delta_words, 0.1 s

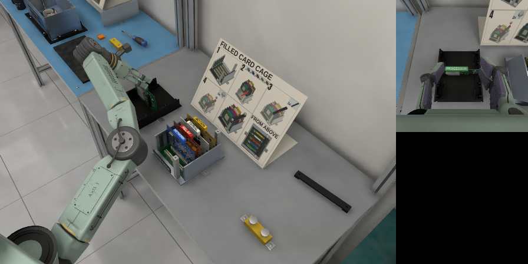R -220 814 972, 52 75 40, 62 -1 -78, 75. Base. Camera 989, 0 76 65, 100 0 0

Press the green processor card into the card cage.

R left 6 down 2 away 12 tipaway 1 B500500500
